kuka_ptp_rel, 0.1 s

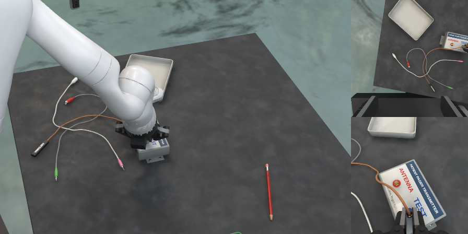R joints 12 23 20 117 -58 39 -76, 523 -228 911, 31 40 -86, 80 -60 1, 7. L joints 32 27 -9 46 4 106 141, 458 39 1180, 0 0 -100, 0 -100 0, 85. Camera 37 -1129 1903, 40 63 -67, 86 -51 4

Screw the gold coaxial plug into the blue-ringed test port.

R: PTP_REL {A1 0.21, A2 -0.20, A3 0.04, A4 0.32, A5 -0.23, A6 -0.51, A7 -0.41}
R: GRIP(5.1)
L: PTP_REL {A1 0.01, A2 -0.04, A3 0.00, A4 0.05, A5 0.00, A6 -0.02, A7 -0.01}
